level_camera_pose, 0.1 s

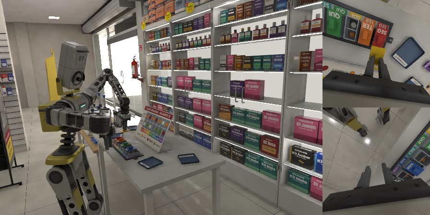R -343 489 1257, 0 100 0, 27 0 96, 32. L -306 487 1621, -9 100 0, -56 -5 83, 13. Base. Camera 589, -1 20 98, 100 5 0
R414622564500600500527500596032 L423622655491600500444495583013 B500500500

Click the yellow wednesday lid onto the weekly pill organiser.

L424620654491599494466503594009
